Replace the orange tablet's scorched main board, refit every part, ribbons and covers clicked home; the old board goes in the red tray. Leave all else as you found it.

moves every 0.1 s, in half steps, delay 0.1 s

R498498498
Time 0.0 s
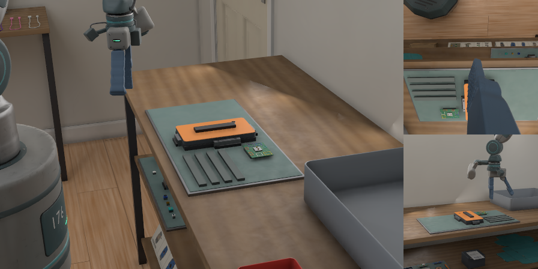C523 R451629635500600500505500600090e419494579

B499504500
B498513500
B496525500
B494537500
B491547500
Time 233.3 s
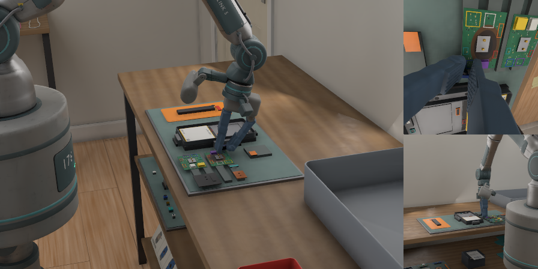C523 R507670630473596499404473498010e471530618

R496484498498504498500
R494480497494508499500
R488484497486518498500
R482490496480528500500
R476494495473538503500
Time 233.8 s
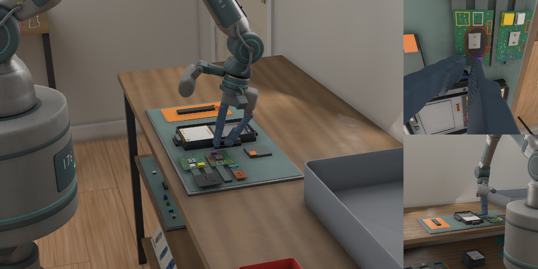C523 R505666630474596496404474506010e469527619

R474494495467544504500
R474494495467546508500
R475494493468548510500
R475496493470548514500
R472494495471548519500
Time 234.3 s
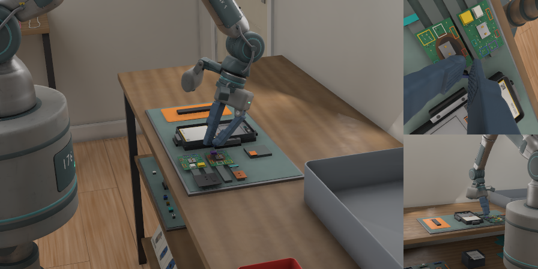C523 R499665629462590480420478555010e469529624

R472494495473548521500
R474494495475548523500
R475496493478548528500
R473496493482548528500
R475494493484546528500
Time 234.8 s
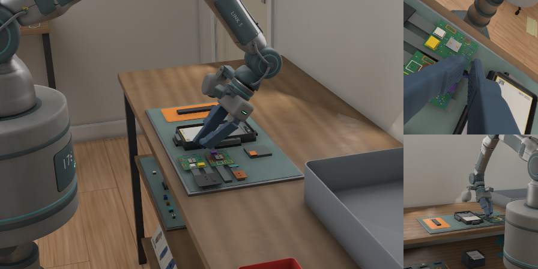C523 R492664628434574485458482589010e476541622

R476494495488544529500
R480498496493538525500
R482500496496528520500
R488506497499518512500
R494510499499508506500
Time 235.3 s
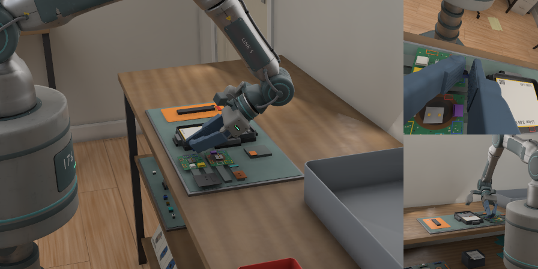C523 R487664627418556504495485599010e482552614

hold
R498502500
hold
R496498498
hold
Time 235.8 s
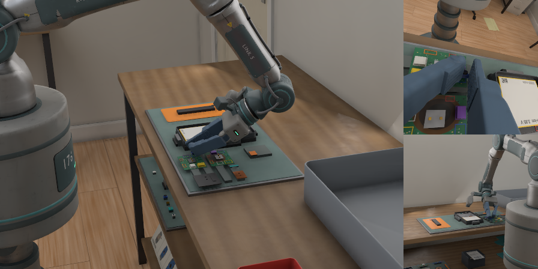C523 R487666627417555506497485599010e483555613

hold
R498500498
R498502498
R498504498
hold
R498500498
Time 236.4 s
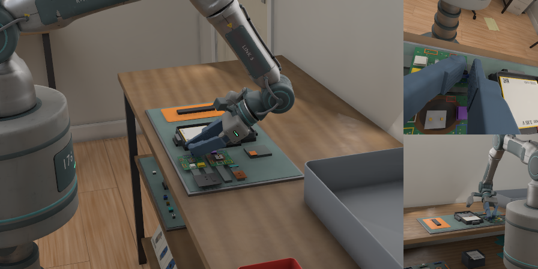C523 R487667627417555506497485599010e483556613

hold
hold
R498498500
hold
hold
R498496500
R498498500
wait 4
R498498498500500500503
hold
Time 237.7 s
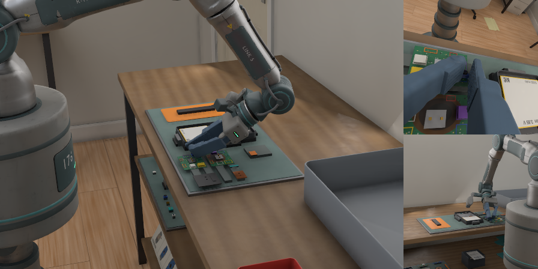C523 R487667627417555506497485599010e483556613

hold
hold
hold
R498494500
R496492500500500500507
R496488500
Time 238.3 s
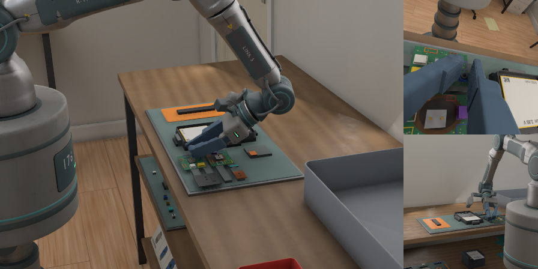C523 R487667627417555506497485599013e483556613

R498488500
R498490500
hold
hold
R498498500
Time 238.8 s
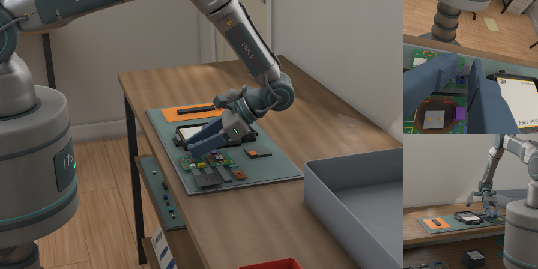C523 R487665627417555506497485599020e483555613

hold
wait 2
R500494498501500494500
R502490498500498486500
R506492497497498473500
R510498497497496461500
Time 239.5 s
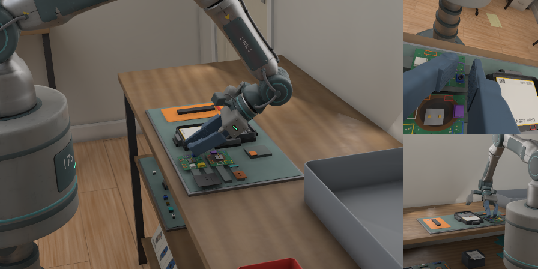C523 R487664627421561505495486599020e482551613

R514500498496494449500
R516502498497494441500
R519502496500492437500
R519502494500492437500
R519502496501490440500
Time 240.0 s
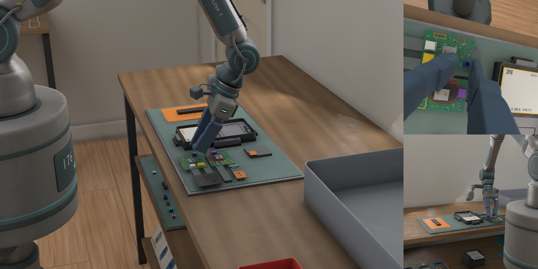C523 R492666626460592500484493598020e470528615

R518502498503490444500
R517502496502492452500
R512502498503494462500
R506504499503496476500
R502506498501498488500
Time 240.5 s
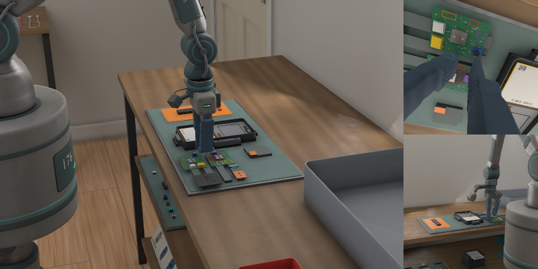C523 R496667626500600500476500597020e460514616

hold
hold
hold
R498490498500494500497
R500482498502484500500
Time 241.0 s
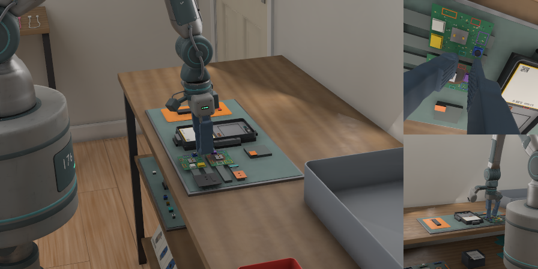C523 R496668626505600501474500597020e460514617

R500484498504466500500
R502490498504448500500
R502496498506432501500
R502498498508420503500
R502498496507414505500
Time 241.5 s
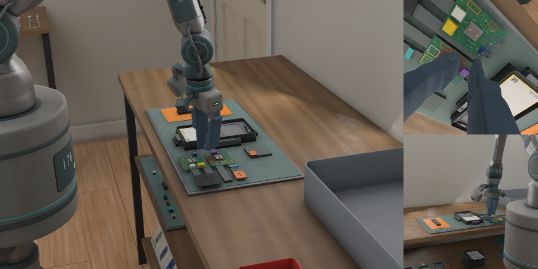C523 R497665626502600507434496575017e460513614

R504498497505414507500
R504498499505416507500
R502498498503416508500
R502498498501416508500
R502498498501416508500
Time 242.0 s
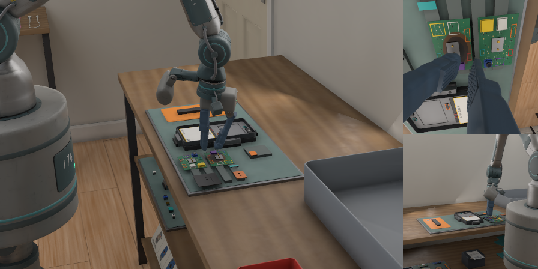C523 R498665625488599508401488504017e463516612

R502498496499416508500
R502496496497416508500
R502496498497416508500
R502498498495416507500
R504498499493416505500
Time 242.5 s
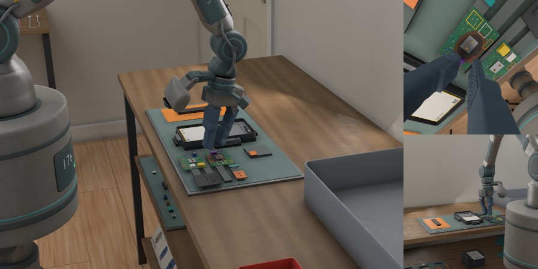C523 R500665625479598493429480432017e465520616

R502498498493418505500
R502498498493418505500
R502498496492418503500
R502498496490418501500
R504496499490416499500
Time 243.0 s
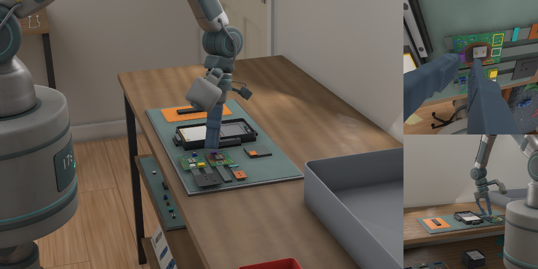C523 R501665625488595472499472404017e464522625

R504496499492416499500
R502496496492418497500
R502498496493422495500
R502498496493426495500
R502500498495436495500
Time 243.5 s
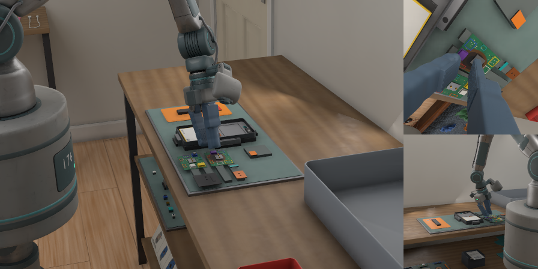C523 R502665624515593466566465433017e459518630

R502502498497450496500
R500508498498472498500
R500512498500488498500
R498508498
R498500498500500500500
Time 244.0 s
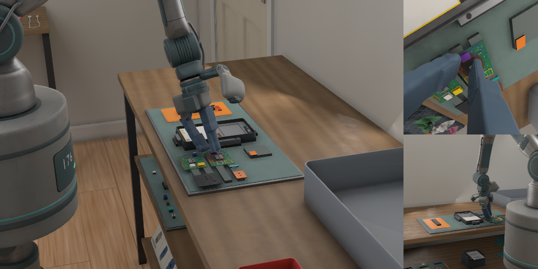C523 R503668624527592470582462458017e458518631

hold
hold
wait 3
R499498496
hold
hold
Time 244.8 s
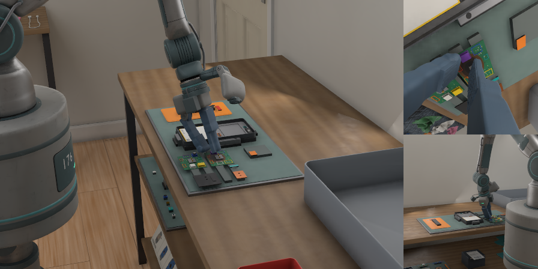C523 R503668624527592470582462458017e458518631

hold
R498502500
R498506500
R498506500
R498504498
R496504498
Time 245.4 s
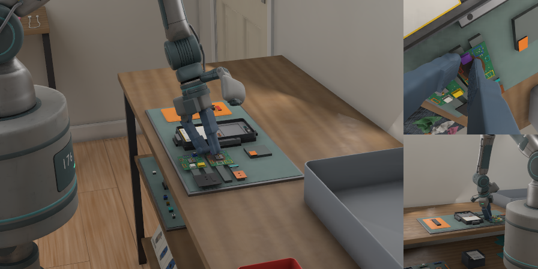C523 R503669624527592470582462458017e459519631

R496504498
R496506498
hold
R498506498
hold
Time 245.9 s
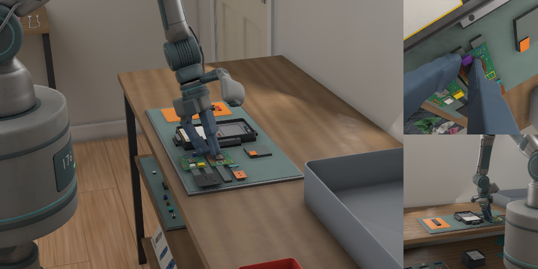C523 R503670624527592471582462458016e459520632

hold
R498506498500500500497
hold
hold
hold
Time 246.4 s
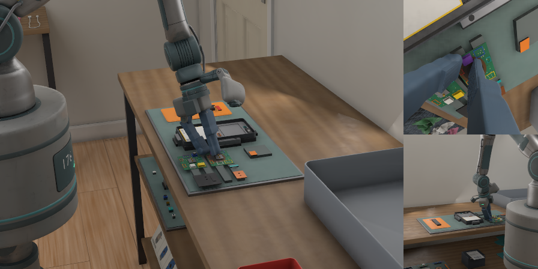C523 R503670624527592471582462458015e459520631

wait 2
R498504498
R498502498500500500500
R498500498
R498498498
R498496498
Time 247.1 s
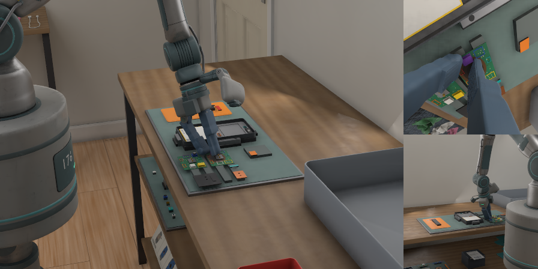C523 R503670624527592471582462458015e459520632

R496496498
R496494498
hold
R498496498
hold
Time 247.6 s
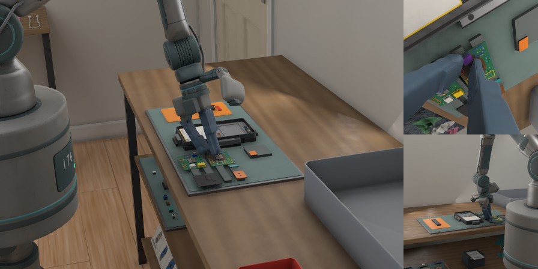C523 R503669624527592471582462458013e459519631

hold
hold
hold
R498500498
hold
R500500498500500500504
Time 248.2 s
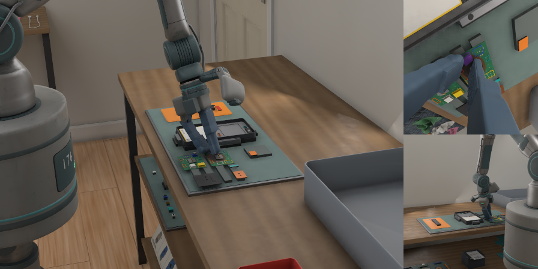C523 R503669624527592471582462458013e459519631

hold
hold
hold
hold
R499496496498502504500
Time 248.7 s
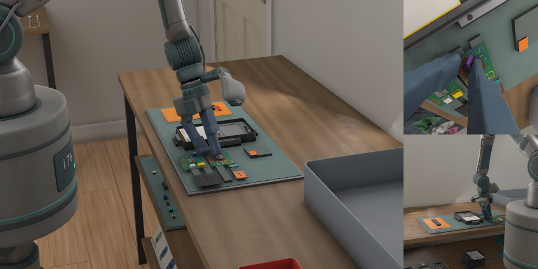C523 R503669624527592471582462458017e459519631

R499496494497502510500
hold
hold
hold
hold
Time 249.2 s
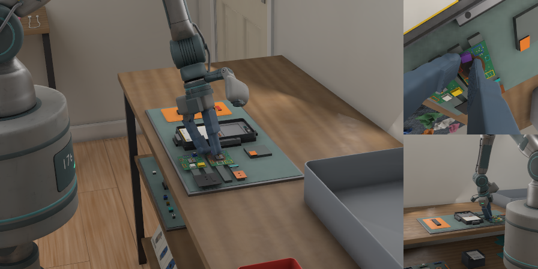C523 R503669624523592469584465458017e460520631

hold
R496494500502520502505
R494492501503538504500
R496494501501528504500
R496498500500508502497
R496500498500500500500
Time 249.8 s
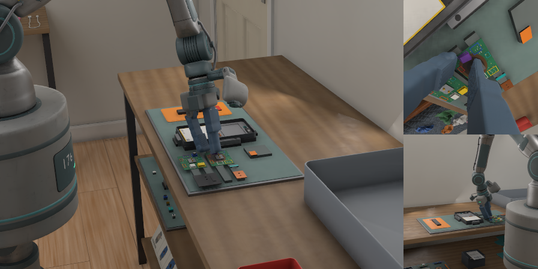C523 R503668624515593467575467443022e460520631

R498500498
R498500498
hold
hold
hold
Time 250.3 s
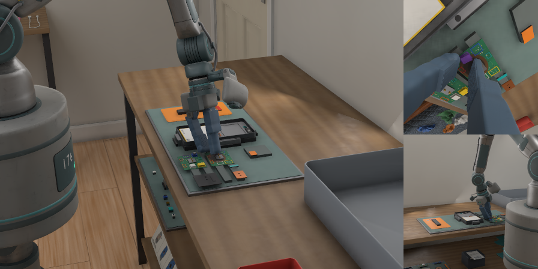C523 R503669624515593467575468443018e460521631

hold
hold
R498500498
R500502498
R500504498
R498502500
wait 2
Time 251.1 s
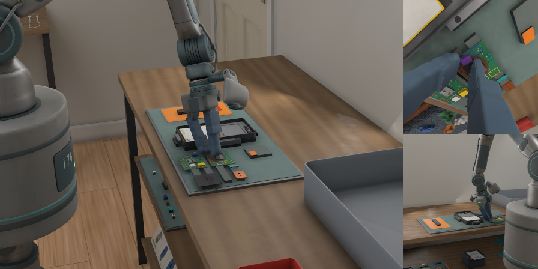C523 R503670624515593467575467443018e461521631

R498500498
hold
R498500498500500500496
hold
hold
hold
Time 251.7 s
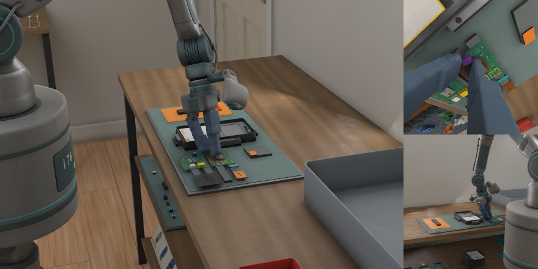C523 R503670624515593467576468443016e461521631

hold
hold
R498498498
R498496498
hold
R498494500
R498492500
R498490498
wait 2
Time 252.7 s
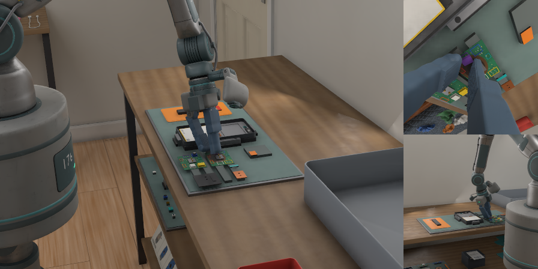C523 R503669624515593467576468443016e460520631

hold
R494492499
R490486497500498500500
R475486493500492500500
R457492489500484500500
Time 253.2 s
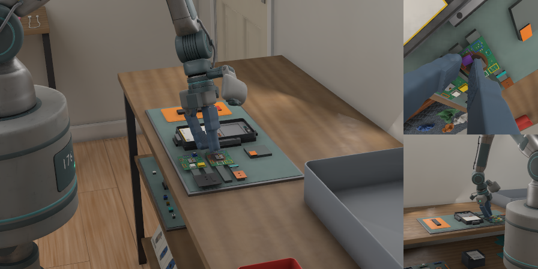C523 R502667624515593467576468444016e459519631

R441496487500478500500
R435498484500478500500
R447504485500482500500
R465510490500488500500
R481512494
